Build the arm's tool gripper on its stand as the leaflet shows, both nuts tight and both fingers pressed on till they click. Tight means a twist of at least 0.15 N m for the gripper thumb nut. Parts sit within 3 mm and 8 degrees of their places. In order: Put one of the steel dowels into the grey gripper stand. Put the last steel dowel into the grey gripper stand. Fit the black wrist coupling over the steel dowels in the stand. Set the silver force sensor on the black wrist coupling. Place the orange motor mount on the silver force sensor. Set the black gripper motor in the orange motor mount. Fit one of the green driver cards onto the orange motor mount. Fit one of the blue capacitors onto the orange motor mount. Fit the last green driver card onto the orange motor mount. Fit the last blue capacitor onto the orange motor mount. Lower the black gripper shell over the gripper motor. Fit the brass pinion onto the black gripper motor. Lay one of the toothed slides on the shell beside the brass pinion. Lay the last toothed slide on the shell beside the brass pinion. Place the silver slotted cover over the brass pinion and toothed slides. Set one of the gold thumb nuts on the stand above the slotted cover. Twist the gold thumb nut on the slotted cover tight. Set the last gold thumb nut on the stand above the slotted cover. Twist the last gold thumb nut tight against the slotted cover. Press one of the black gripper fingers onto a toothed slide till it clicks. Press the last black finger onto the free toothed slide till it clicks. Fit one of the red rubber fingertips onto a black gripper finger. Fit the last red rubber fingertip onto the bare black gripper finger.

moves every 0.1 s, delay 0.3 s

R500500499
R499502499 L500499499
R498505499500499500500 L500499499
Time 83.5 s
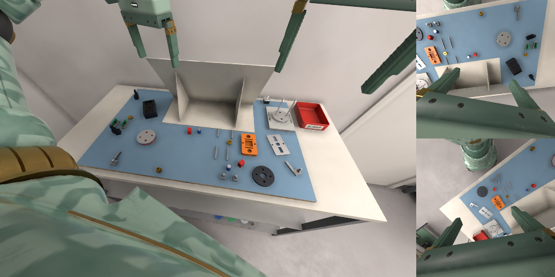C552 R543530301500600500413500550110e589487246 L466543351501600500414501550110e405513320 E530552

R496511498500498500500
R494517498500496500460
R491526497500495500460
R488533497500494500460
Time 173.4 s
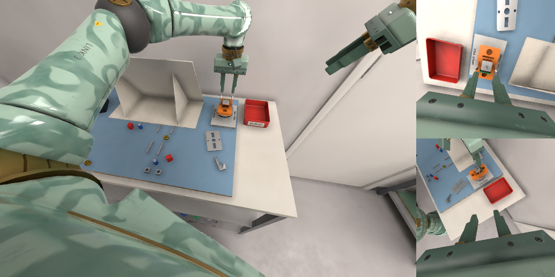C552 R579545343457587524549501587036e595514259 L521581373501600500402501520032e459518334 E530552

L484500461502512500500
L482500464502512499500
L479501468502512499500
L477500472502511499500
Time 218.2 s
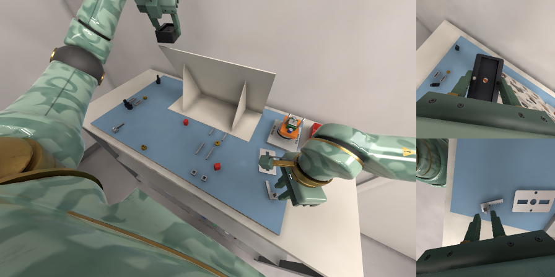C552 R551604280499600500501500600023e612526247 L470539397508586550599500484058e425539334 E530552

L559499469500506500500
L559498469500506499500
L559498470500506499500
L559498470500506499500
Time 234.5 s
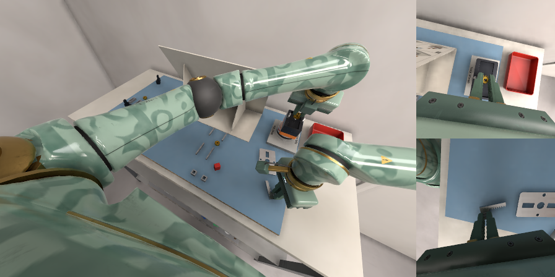C552 R551610281499600500501500600006e612530248 L580583342523590537585499448012e497550318 E530552

L500502499
L500502499
L499502500
L499502500
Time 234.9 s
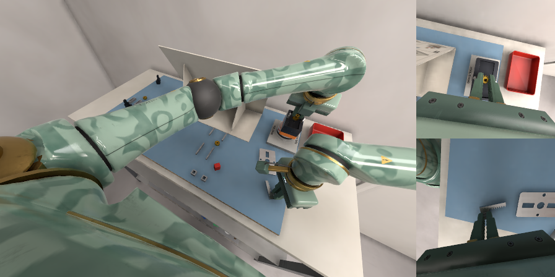C552 R551610281499600500501500600006e612530248 L580584342524590537585499448012e497551319 E530552

L499503500
L500504499
L500504499
L500503499
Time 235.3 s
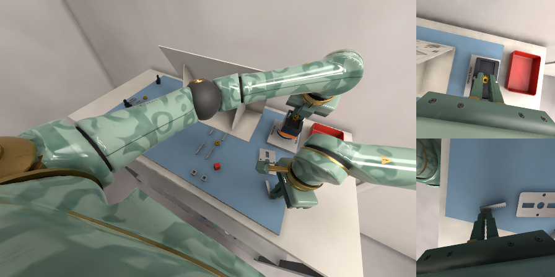C552 R551610281499600500501500600006e612530248 L580586342524590537585499448012e497551318 E530552

L499502500
hold
hold
hold
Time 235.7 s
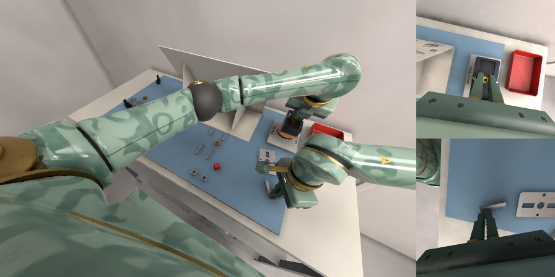C552 R551610281499600500501500600006e612530248 L580587342523590537585499448012e497552318 E530552

L500500500500500500514
L500500500500500500508
hold
hold
hold
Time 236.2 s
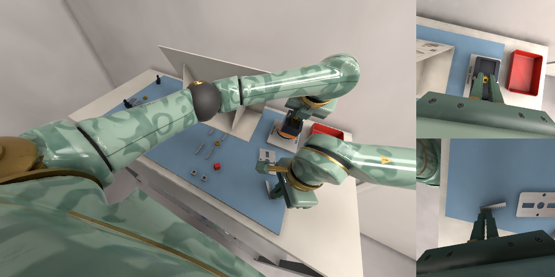C552 R551610281499600500501500600006e612530248 L580587342524590537585499448022e496552318 E530552

hold
hold
hold
hold
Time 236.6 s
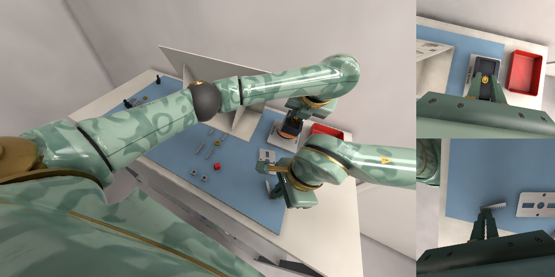C552 R551610281499600500501500600006e612530248 L580588342524590537585499448020e496552318 E530552

hold
L499493499
L498484499
L495472495498499501500
L489466489496497502500
L479470482495496503500
R499499499 L469481478493495505500
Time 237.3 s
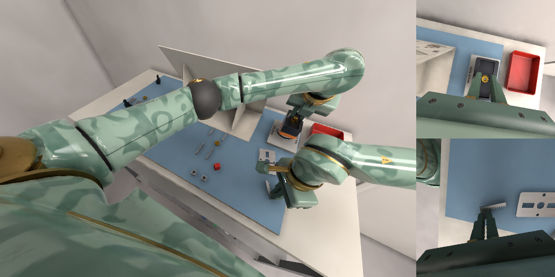C552 R551610281499600500501500600006e612530248 L580584341524590536585499448020e496551319 E530552

R501496500 L460489477490493506500
R504491502500501499500 L453491477489492506500
R511487508500503499500 L446493480488493506500
R520483514500506500500 L440493483488493506500
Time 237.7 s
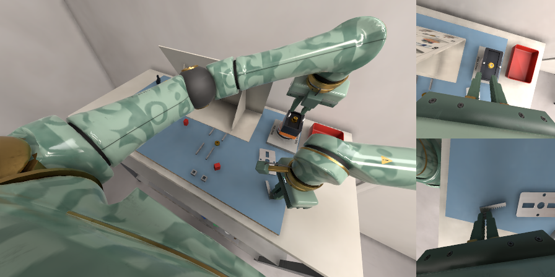C552 R551610281499600500501500600006e612530248 L570573334517594530588499453020e493545322 E530552

R528478522500509500500 L433493486488493506500
R533473529500510500500 L429492489488493506500
R532469535500511500500 L429493493488493505500
R528468539500512499500 L435494495489494504500
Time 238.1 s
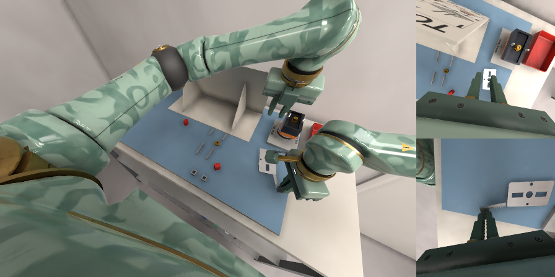C552 R557604285500600500507500600006e614527245 L547570326508598517593499462020e478539331 E530552

R523468543501512499500 L450496497492495504500
R519469546501512499500 L468497498494497503500
R514469548501512500500 L484498499
R509470550500512499500
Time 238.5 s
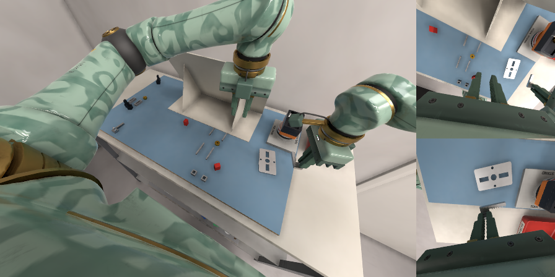C552 R570592300500600499523501597006e614521243 L520567324503600503596498471020e453533337 E530552

R503477549500511499500
R499488545501509499500
R497504534502507499500
R497516522501505499500
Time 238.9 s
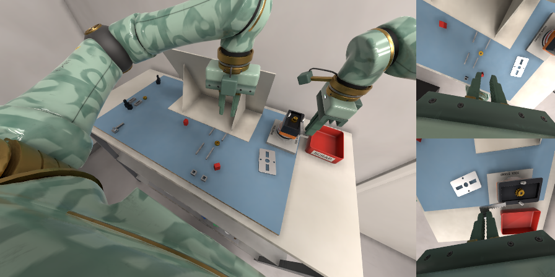C552 R575579321500600498540501592006e605516252 L514567324501600499596499473020e445532337 E530552

R499519511
R499515503
R499508500
R500502499
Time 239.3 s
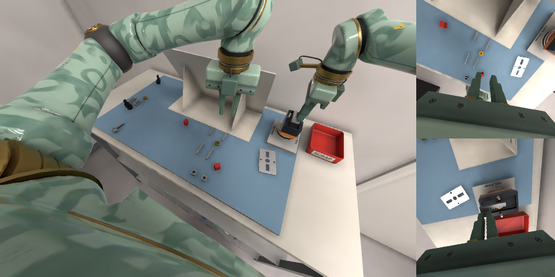C552 R574582333501600499548501587006e593519263 L514567324501600499596499473020e445531337 E530552

hold
hold
R499500499501500501500
R500501499503500505500
R501503499505500508500
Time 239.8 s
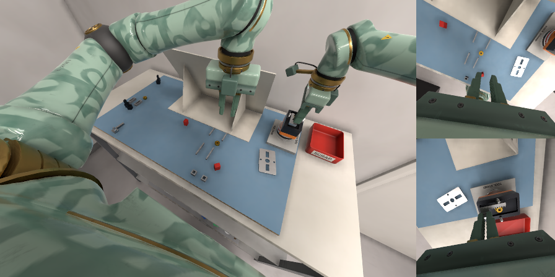C552 R574585334501600499548500588006e592521264 L514567324501600499596499473020e445532337 E530552

R502503499506500510500
R501503499505500510500
R500503499505500509500
R500503499503500506500
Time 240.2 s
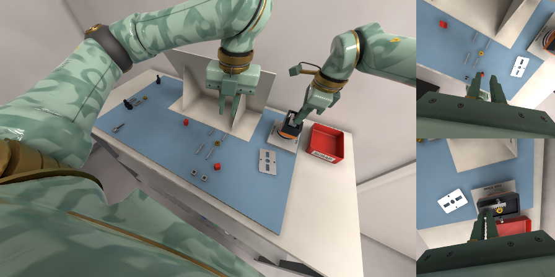C552 R575586334495600503548500588006e596523262 L514567324501600499596499473020e445532337 E530552

R500502499
R500500499499500498500
R500499499497500494500
R500499499495500491500
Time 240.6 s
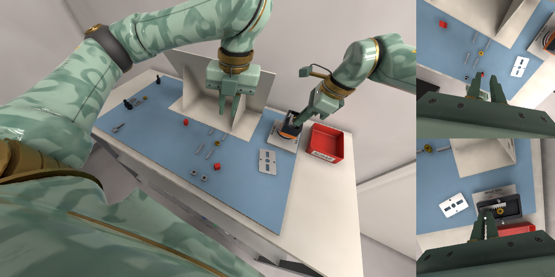C552 R575587334483598509548500588006e602527258 L514567324501600499596499473020e445532337 E530552

R499499500494500489500
R498500500495500490500
R498501500496500493500
R499502500498500496500
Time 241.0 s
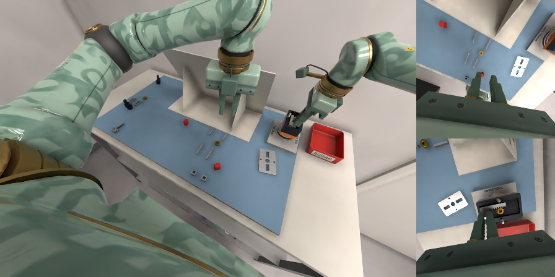C552 R575587333489599506548500588006e599525260 L514567324501600499596499473020e445532337 E530552

R500503500
hold
hold
R499500499500500500514
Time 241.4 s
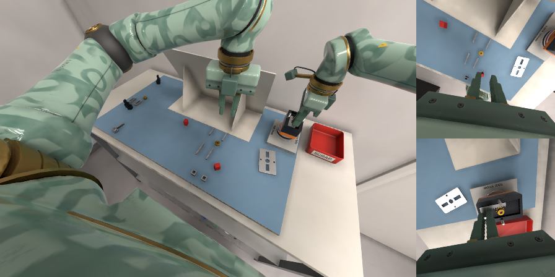C552 R575588334500600500548500588006e593523264 L514567324501600499596499473020e445531337 E530552

R499500499500500500508
hold
hold
hold
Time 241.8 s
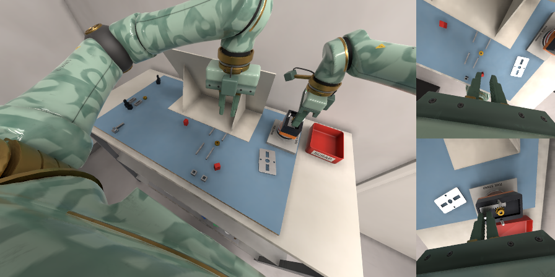C552 R575589334500600500548500588010e593524264 L514567324501600499596499473020e445532337 E530552

hold
R500492499
R499485497
R494481490
R488483480500500500509
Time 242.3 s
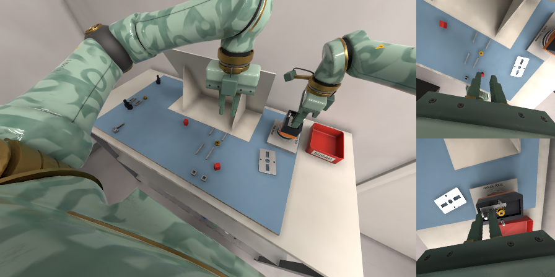C552 R574589334500600500548500588014e593524264 L514567324501600499596499473020e445532337 E530552

R482496468
R477510458
R475519455
R476521459
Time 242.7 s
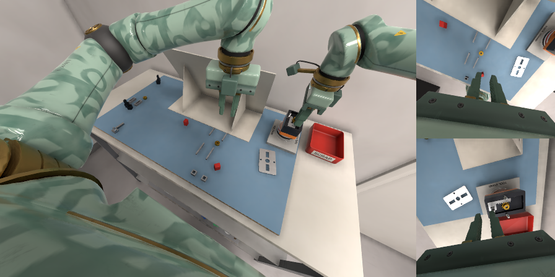C552 R571582328500600500548500588023e596519261 L514567324501600499596499473020e445532337 E530552

R482521469
R489518480
R494511490
hold
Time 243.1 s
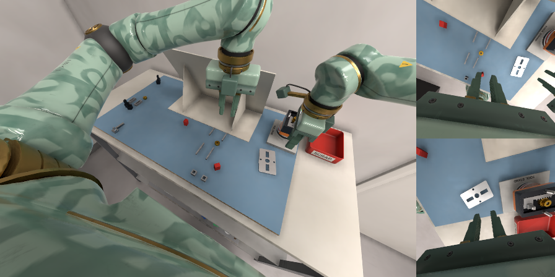C552 R562589311500600501548499588023e604519254 L514567324501600499596499473020e445532337 E530552

hold
hold
hold
B500502501
B500504502
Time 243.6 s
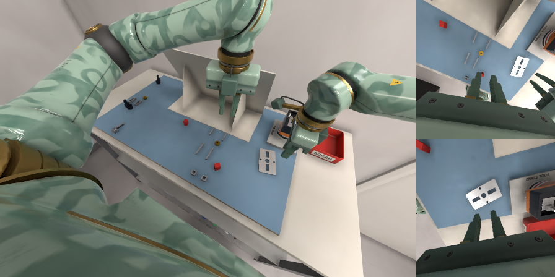C552 R560593308500600500548500588023e606522253 L514567324501600499596499473020e445532337 E530552

B501506504
B501508505
R500500500 B501509505
B501510505
B501510506
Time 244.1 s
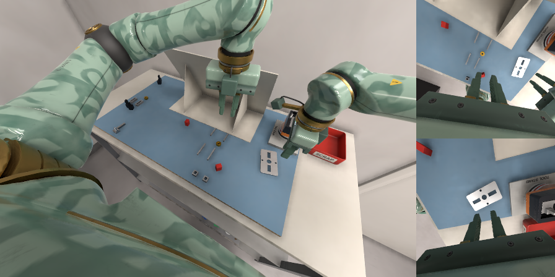C552 R559593308500600500548500588023e606522253 L514567324501600499596499473020e445532337 E530552

B501510506
B501509505
B501508504
B501506504
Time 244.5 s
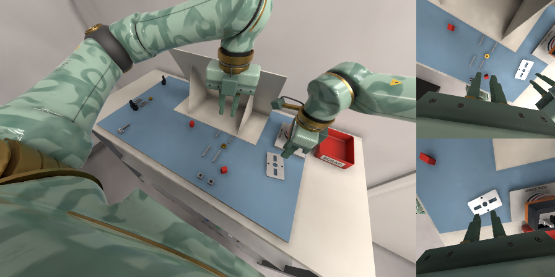C552 R560593308500600500548500588023e606522253 L514567324501600499596499473020e445532337 E530552

B501504503
hold
hold
hold
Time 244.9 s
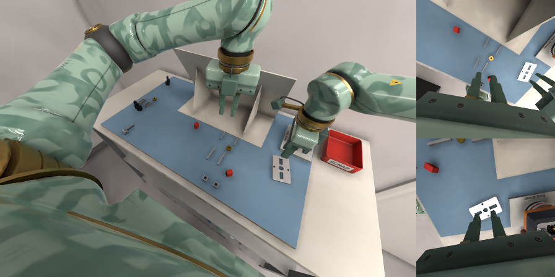C552 R560593308500600500548500588023e606522253 L514567324501600499596499473020e445532337 E530552

hold
hold
hold
hold
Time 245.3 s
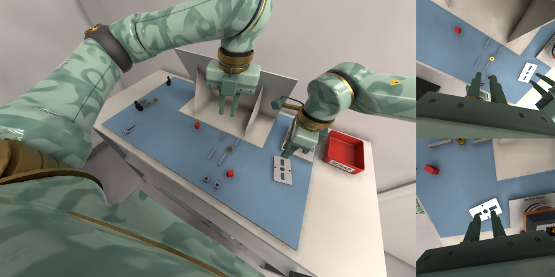C552 R560593308500600500548500588023e606522253 L514567324501600499596499473020e445532337 E530552

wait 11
B500501501
B498507504
B496518510
B494529516
B491537521
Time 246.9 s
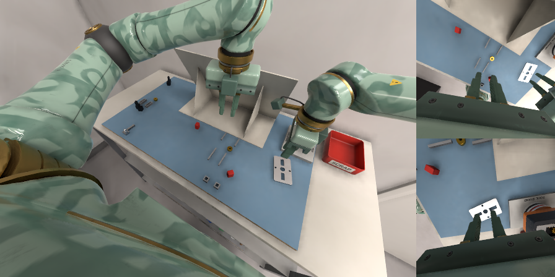C552 R559593308500600500548500588023e606522253 L514567324500600499596499473020e445532337 E530552

B489544525
B488548528
B488549528
B489546526
